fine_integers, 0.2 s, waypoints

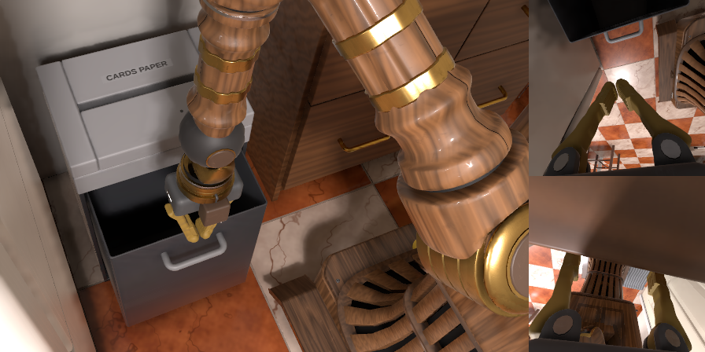R 430 13 794, 0 0 -100, 0 -100 0, 100. L 268 411 560, -6 7 -100, -1 -100 -7, 1. Camera -54 561 1340, 40 -30 -86, -41 -90 12
43035,1255,79436,-31414,9,2,10000,26801,41091,56048,-30670,69,929,97

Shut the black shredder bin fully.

43086,1293,79470,-31422,11,7,10000,25501,40593,49048,-30710,35,781,29
